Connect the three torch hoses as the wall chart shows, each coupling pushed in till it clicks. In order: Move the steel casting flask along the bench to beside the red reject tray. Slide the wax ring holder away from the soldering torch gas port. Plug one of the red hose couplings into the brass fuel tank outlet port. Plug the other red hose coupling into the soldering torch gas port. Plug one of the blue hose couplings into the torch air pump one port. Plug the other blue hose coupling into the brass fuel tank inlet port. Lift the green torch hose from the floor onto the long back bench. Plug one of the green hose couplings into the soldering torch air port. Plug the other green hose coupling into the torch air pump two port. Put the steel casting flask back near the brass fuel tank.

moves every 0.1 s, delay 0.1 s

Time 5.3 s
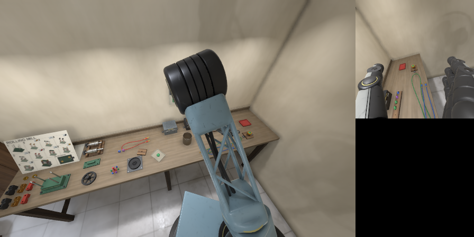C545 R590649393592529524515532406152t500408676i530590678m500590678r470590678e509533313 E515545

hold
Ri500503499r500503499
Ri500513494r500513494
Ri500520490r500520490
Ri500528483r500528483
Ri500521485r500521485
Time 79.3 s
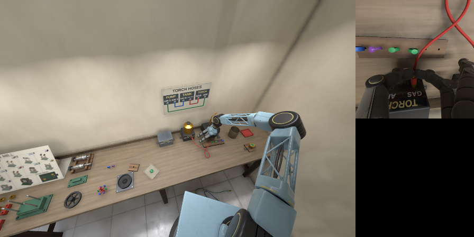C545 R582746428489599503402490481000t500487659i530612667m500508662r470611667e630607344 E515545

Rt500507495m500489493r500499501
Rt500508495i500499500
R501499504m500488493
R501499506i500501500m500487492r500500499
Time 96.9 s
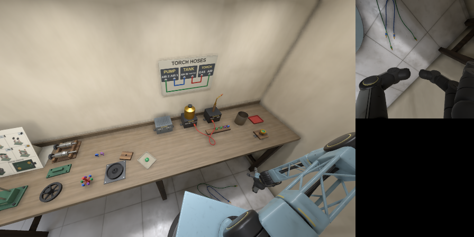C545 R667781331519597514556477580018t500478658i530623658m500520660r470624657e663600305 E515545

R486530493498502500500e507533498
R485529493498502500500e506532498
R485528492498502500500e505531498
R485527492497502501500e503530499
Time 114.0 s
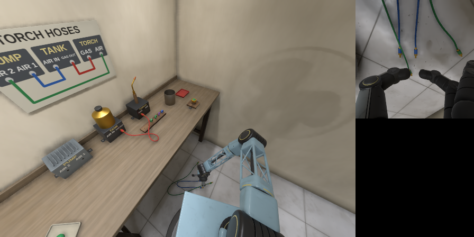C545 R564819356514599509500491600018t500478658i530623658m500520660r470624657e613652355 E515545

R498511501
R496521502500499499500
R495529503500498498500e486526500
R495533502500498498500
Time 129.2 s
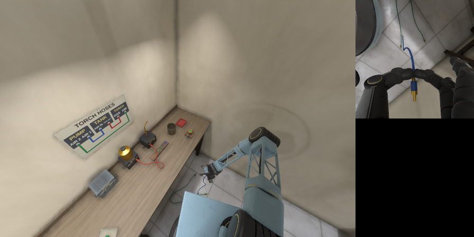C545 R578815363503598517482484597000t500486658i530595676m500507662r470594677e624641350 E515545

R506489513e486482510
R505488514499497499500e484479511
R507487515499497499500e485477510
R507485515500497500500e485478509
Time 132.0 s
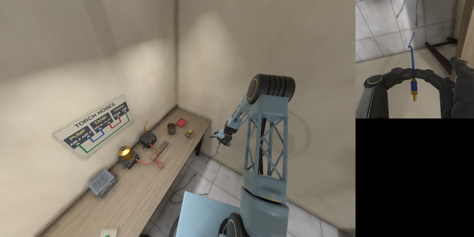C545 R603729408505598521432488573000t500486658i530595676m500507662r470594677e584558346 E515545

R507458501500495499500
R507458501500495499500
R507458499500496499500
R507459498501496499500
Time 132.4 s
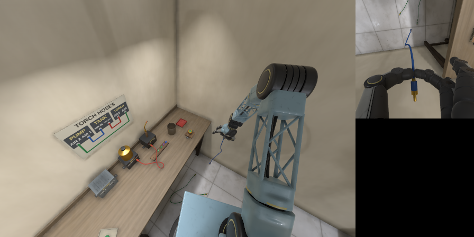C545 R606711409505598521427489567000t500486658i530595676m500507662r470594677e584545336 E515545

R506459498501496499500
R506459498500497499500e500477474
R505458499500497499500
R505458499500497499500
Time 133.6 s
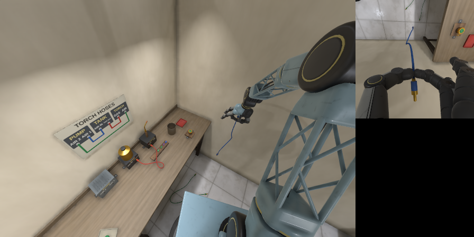C545 R612657406508597525418492557000t500486658i530595676m500507662r470594677e578518303 E515545

R501463496501498499500
R500464495500498499500
R500466494500499499500
R500468494500499499500
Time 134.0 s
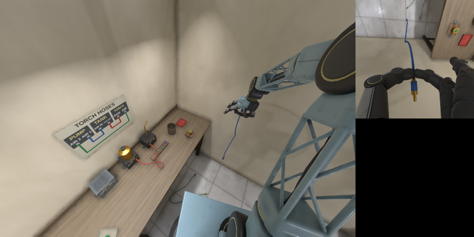C545 R612640404508596526417492555000t500486658i530595676m500507662r470594677e575513293 E515545

R499469493500499499500
R499471493
R499472493501499499500
R499475493
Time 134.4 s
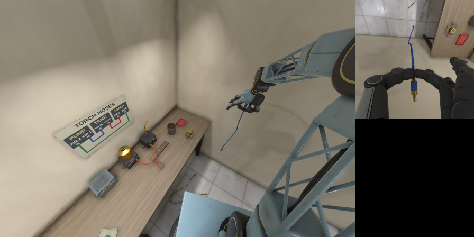C545 R612627401509596527416493554000t500486658i530595676m500507662r470594677e572510285 E515545

R499476493
R499478494500499500500e491495488
R499481494
R499483494500500499500
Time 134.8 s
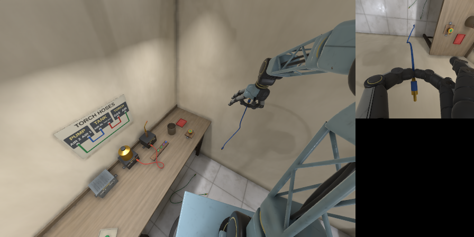C545 R611617398510595528415493553000t500486658i530595676m500507662r470594677e569507278 E515545

R500484494500500499500
R500485494
R500487495
R499490496
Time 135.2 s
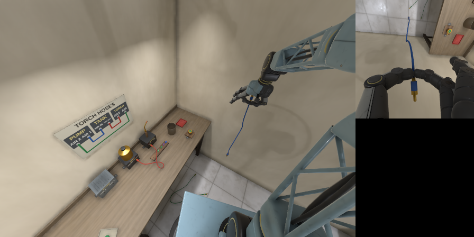C545 R611610396510595528415494552000t500486658i530595676m500507662r470594677e567506274 E515545

R499492497
R500494498
R500496499
R500498499
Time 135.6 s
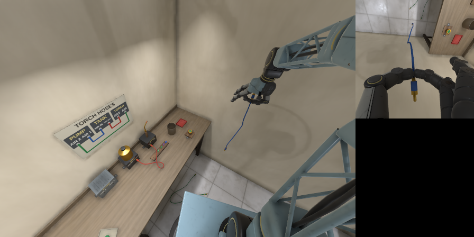C545 R610606394510595528415494552000t500486658i530595676m500507662r470594677e566505271 E515545

hold
hold
R500499500501499500500
hold
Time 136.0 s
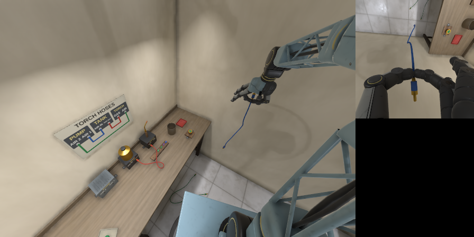C545 R610606394510595528415494552000t500486658i530595676m500507662r470594677e566505271 E515545

R500499499500500500500
R500500500
hold
hold
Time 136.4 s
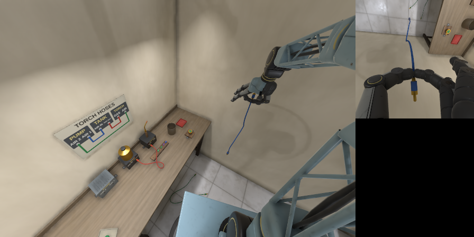C545 R610606394510595529415494552000t500486658i530595676m500507662r470594677e566505271 E515545

hold
hold
hold
hold
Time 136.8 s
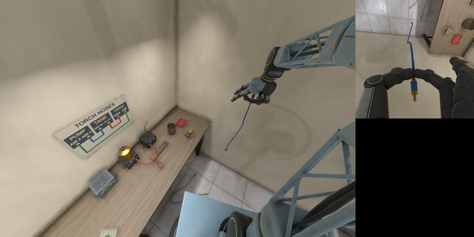C545 R610606394510595529415494552000t500486658i530595676m500507662r470594677e566505271 E515545

hold
hold
hold
hold
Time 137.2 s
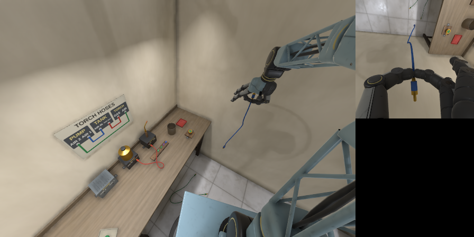C545 R610606394510595529415494552000t500486658i530595676m500507662r470594677e566505271 E515545

hold
hold
hold
hold
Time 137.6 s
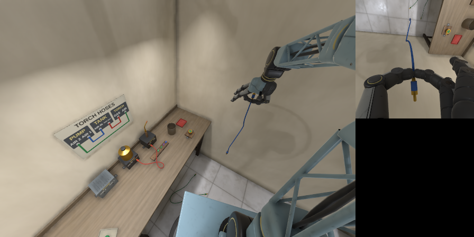C545 R610606394510595529415494552000t500486658i530595676m500507662r470594677e566505271 E515545

hold
hold
hold
hold
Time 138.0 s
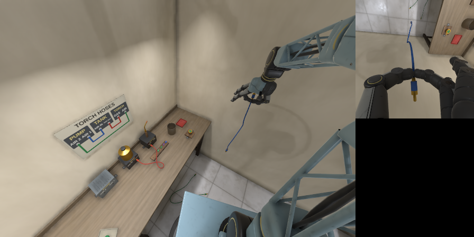C545 R610606394510595529415494552000t500486658i530595676m500507662r470594677e566505271 E515545

hold
hold
hold
hold
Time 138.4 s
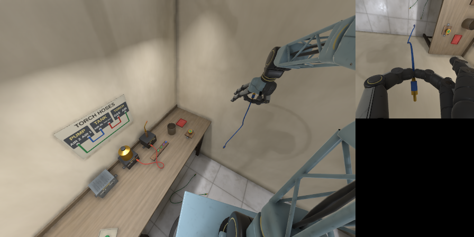C545 R610606394510595529415494552000t500486658i530595676m500507662r470594677e566505271 E515545

hold
hold
hold
hold
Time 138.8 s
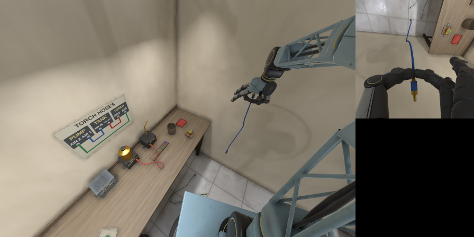C545 R610606394510595529415494552000t500486658i530595676m500507662r470594677e566505271 E515545

hold
hold
hold
hold
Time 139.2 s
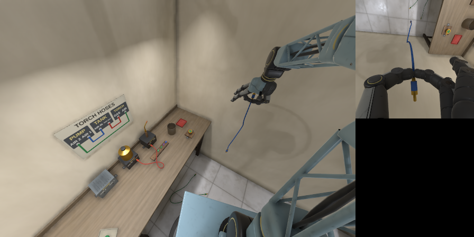C545 R610606394510595529415494552000t500486658i530595676m500507662r470594677e566505271 E515545

B500500502
B500500509
B500500520
B500500531
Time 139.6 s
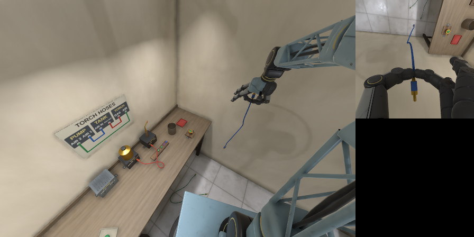C545 R610606394510595529415493552000t500486658i530595676m500507662r470594677e565505271 E515545

R498499500 B500500541
B500500550
R499500500 B500500558
R499500500 B500500565
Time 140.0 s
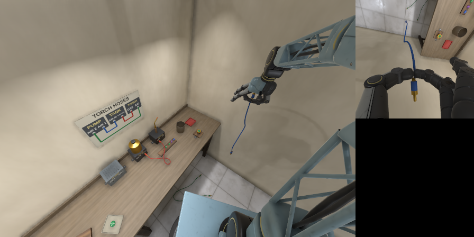C545 R610606394510595529415493552000t500486658i530595676m500507662r470594677e565505271 E515545

B500500570
R499499500 B500500574
B500500575
B500500575
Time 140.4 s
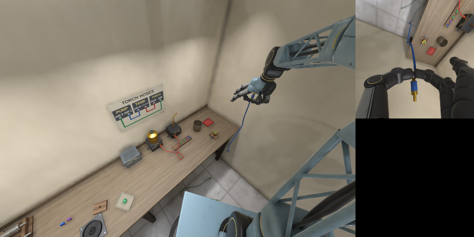C545 R610606394510595529415494552000t500486658i530595676m500507662r470594677e566505271 E515545

B500500573
B500500570
B500500565
B500500559
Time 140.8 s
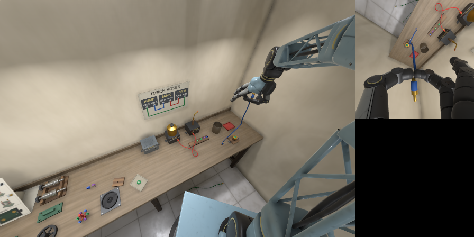C545 R610606394510595529415494552000t500486658i530595676m500507662r470594677e566505271 E515545

B500500551
R501500499 B500500541
B500500531
R502500500 B500500521
